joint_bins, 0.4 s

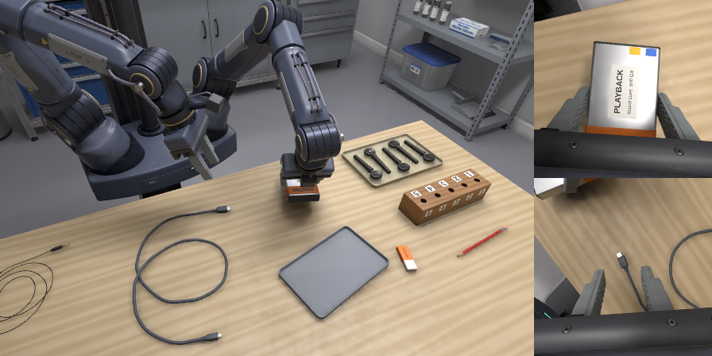R joints -19 22 15 99 -17 53 -9, 439 0 151, 18 30 -94, 76 -65 -6, 40. L joints -7 49 3 68 -28 97 -9, 493 211 53, -44 23 -87, 47 88 0, 74. Torso joints 395. Camera 980 -216 626, -62 42 -66, 54 84 2

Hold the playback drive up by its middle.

140 132 134 140 132 107 100 93 130 128 123 117 156 136 171 150 128
